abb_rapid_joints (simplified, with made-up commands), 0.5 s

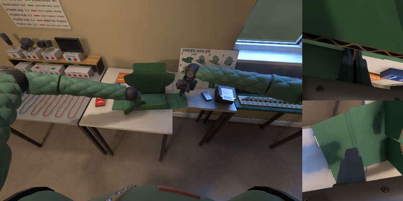R joints 68 49 -88 103 76 -71 53, 741 -208 89, 2 16 -99, -4 99 15, 0. L joints 76 38 -111 108 27 -65 97, 769 124 34, 60 3 -80, -5 100 0, 2. Torso joints 759. Base. Head 0 50. Camera 140 -1 753, 64 0 -77, 0 -100 0
T_ROB_R: MoveAbsJ [68.1,48.8,-88.3,103.4,76.2,-70.8,52.9], v10, fine, tool0;
T_ROB_R: g_MoveTo 0.0;
T_ROB_L: MoveAbsJ [75.5,38.0,-111.3,107.8,27.0,-64.6,97.4], v10, fine, tool0;
T_ROB_L: g_MoveTo 2.1;
Set_torso [759.2];
Set_base [0.0,0.0,0.0];
Set_head [-0.1,49.9];

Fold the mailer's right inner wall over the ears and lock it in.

T_ROB_R: MoveAbsJ [66.9,50.4,-90.1,97.6,75.0,-70.9,46.9], v200, fine, tool0;
T_ROB_R: g_MoveTo 0.4;
T_ROB_L: MoveAbsJ [75.3,37.9,-111.5,107.4,27.2,-63.9,97.2], v10, fine, tool0;
T_ROB_L: g_MoveTo 0.0;
